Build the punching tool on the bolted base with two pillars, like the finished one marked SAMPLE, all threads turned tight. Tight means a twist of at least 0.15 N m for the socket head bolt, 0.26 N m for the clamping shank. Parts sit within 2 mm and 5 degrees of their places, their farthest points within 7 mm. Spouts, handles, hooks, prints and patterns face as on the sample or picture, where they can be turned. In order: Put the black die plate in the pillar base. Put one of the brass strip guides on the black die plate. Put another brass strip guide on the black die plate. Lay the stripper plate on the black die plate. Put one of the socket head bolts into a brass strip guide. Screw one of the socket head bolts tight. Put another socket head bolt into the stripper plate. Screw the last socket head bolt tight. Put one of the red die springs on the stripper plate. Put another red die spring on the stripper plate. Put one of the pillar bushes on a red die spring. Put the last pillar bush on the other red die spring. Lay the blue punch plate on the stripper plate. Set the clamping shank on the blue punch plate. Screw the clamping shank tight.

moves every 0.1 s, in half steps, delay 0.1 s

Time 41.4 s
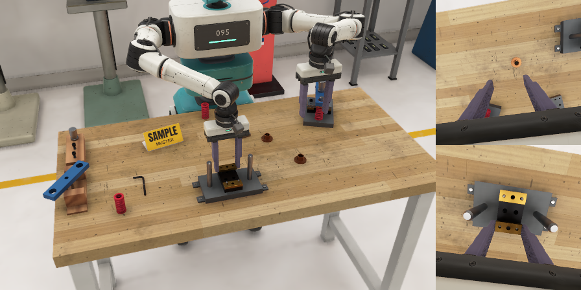C536 R505728533501600500403501475057e441648571 L575696562500600500403500475068e612648624

R500516500
R500512500
R500508500
hold
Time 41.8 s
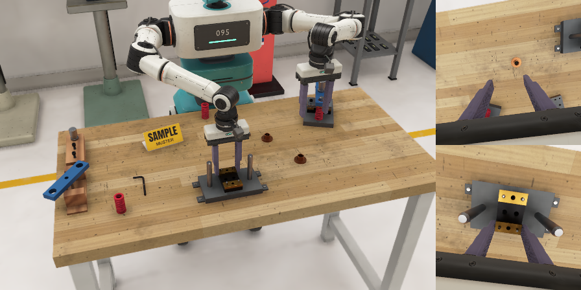C536 R505731533501600500403501475057e441650571 L575696562500600500403500475068e612648624

R500502500
hold
R500502500500500500500
R500502500500500500510
hold
R500500500
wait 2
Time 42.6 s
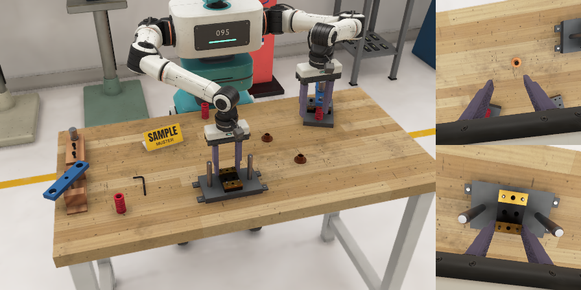C536 R505732533500600500403500475061e441650571 L575696562500600500403500475068e612648624

hold
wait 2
R500494500
R500486500
R501462502e501474504
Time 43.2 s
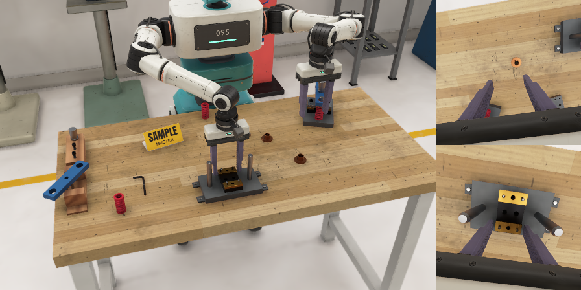C536 R505731533500600500403500475067e441650571 L575696562500600500403500475068e612648624

R502442506500500500511
R503436522498498501500
R506446542501496502500
R510470570501492502500
